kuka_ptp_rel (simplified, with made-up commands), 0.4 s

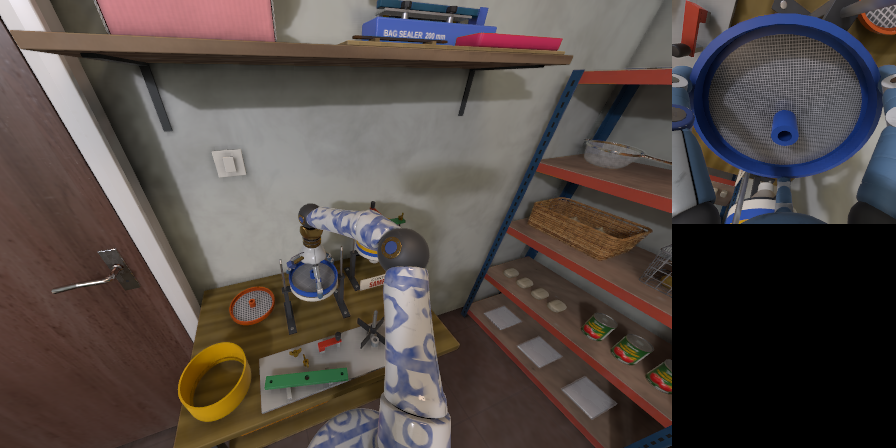R joints 30 49 55 76 -39 74 26, 606 11 1028, 1 2 -100, 100 -1 1, 142, tips 0 -92 140, 81 47 139, -80 46 140. Torso joints 575. Base. Camera 24 122 1621, 80 -27 -53, -32 -95 0

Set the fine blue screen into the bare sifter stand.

PTP_REL {A1 -0.08, A2 -1.05, A3 0.34, A4 -1.24, A5 0.92, A6 1.75, A7 -0.67}
